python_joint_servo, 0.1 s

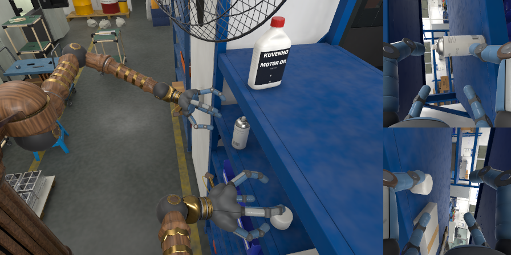R joints 37 98 -102 129 12 -83 149, 767 -48 125, 96 8 -26, 24 -69 68, 116, tips 0 -68 179, 67 0 179, 0 67 179, -67 0 179. L joints 89 101 -108 116 -126 -16 -100, 729 403 132, 82 -56 -14, -48 -53 -70, 116, tips 0 68 178, 68 0 179, 0 -67 179, -68 0 179. Torso joints 755. Camera 506 -382 746, 11 75 -65, 99 -15 -1
right.servo_j([0.641, 1.713, -1.788, 2.253, 0.215, -1.451, 2.598])
right.gripper.move(0.116)
right.move_thumb(0.000, -0.068, 0.179)
right.move_index(0.067, 0.000, 0.179)
right.move_middle(0.000, 0.067, 0.179)
right.move_ring(-0.067, 0.000, 0.179)
left.servo_j([1.558, 1.756, -1.892, 2.024, -2.194, -0.282, -1.748])
left.gripper.move(0.116)
left.move_thumb(0.000, 0.068, 0.178)
left.move_index(0.068, 0.000, 0.179)
left.move_middle(0.000, -0.067, 0.179)
left.move_ring(-0.068, 0.000, 0.179)
torso.move(0.755)

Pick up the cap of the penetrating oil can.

right.servo_j([0.638, 1.702, -1.815, 2.205, 0.181, -1.401, 2.598])
right.move_thumb(0.000, -0.067, 0.178)
right.move_index(0.068, 0.000, 0.179)
right.move_middle(0.000, 0.068, 0.179)
right.move_ring(-0.068, 0.000, 0.179)
left.servo_j([1.556, 1.760, -1.891, 2.023, -2.193, -0.282, -1.745])
left.move_middle(0.000, -0.068, 0.179)
torso.move(0.753)
